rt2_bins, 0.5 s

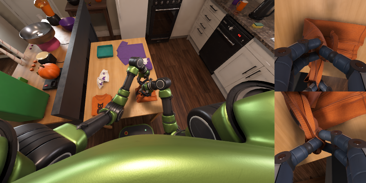R 394 -116 137, 6 11 -99, -38 -91 -13, 0, tips 0 -5 141, 12 6 144, -12 7 144. L 504 -114 136, -9 10 -99, 0 -100 -10, 0, tips 0 6 141, 12 -8 144, -12 -6 144. Base. Camera 95 -10 822, 43 -6 -90, -15 -99 0

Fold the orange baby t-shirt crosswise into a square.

0 128 89 97 136 130 128 255 128 128 128 128 128 128 128 128 128 128 90 97 137 129 128 255 128 128 128 128 128 128 128 128 128 128 128 128
